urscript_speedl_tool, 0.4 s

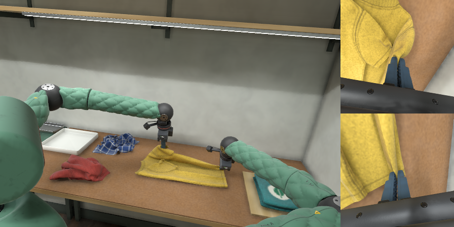R 313 647 1007, 6 85 52, 9 -52 85, 4. L 6 568 1049, 4 97 25, 8 -26 96, 3. Base. Camera 680, 3 35 94, 100 -7 0

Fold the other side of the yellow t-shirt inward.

speedl(in_tool([0.000, 0.000, 0.000, 0.00, 0.00, 0.00]), a=5) # right
rq_move(241) # right
speedl(in_tool([0.000, -0.047, 0.036, -0.17, -0.02, 0.06]), a=5) # left
rq_move(254) # left
set_base([0.000, 0.000, 0.000])
